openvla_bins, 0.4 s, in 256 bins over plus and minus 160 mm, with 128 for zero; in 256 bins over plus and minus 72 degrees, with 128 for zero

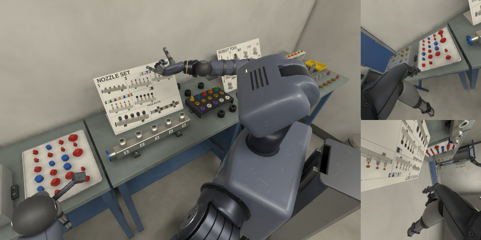R -111 -287 891, -74 -67 6, -67 74 -3, 72, tips 15 -12 123, 15 105 124, 6 43 75, -10 40 66, -21 39 60. L -366 276 561, -1 71 70, 83 40 -40, 96, tips 15 12 123, 21 -106 124, 4 -106 125, -13 -107 122, -28 -104 102. Base. Camera 761, 1 -71 -70

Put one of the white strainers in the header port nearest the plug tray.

209 142 223 55 164 154 191 128 128 128 128 128 128 128 128 128 128 128 128 128 128 128 128 128 128 128 128 128 255 128 128 128 128 128 128 128 128 128 128 128 128 128 128 128 128 128 128
